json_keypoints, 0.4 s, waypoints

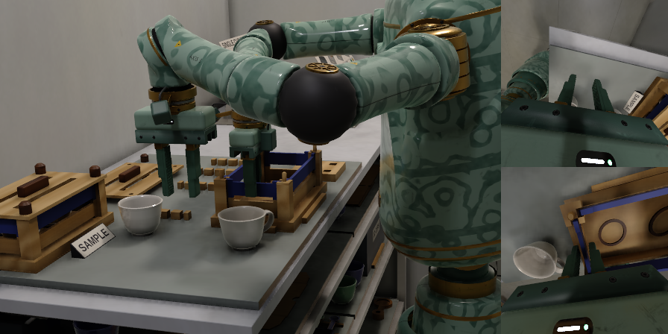R 390 46 91, 0 0 -100, -17 -99 0, 18. L 451 337 180, -1 -1 -100, 98 -18 -1, 32. Base. Camera 165 1401 500, 16 -95 -26, -99 -15 -5
{"right": {"points": [389.6, 46.9, 211.1, 393.2, 65.0, 91.0, 386.8, 27.6, 91.2]}, "left": {"points": [452.3, 338.8, 300.1, 476.6, 332.7, 179.9, 425.5, 341.9, 180.3]}, "base": [0.0, 0.0, 0.000]}

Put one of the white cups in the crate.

{"right": {"points": [390.2, 46.5, 231.1, 393.2, 65.0, 111.1, 386.8, 27.6, 111.1]}, "left": {"points": [448.7, 324.0, 306.1, 489.5, 312.4, 185.7, 405.0, 332.8, 186.4]}, "base": [-0.1, 0.4, 0.000]}
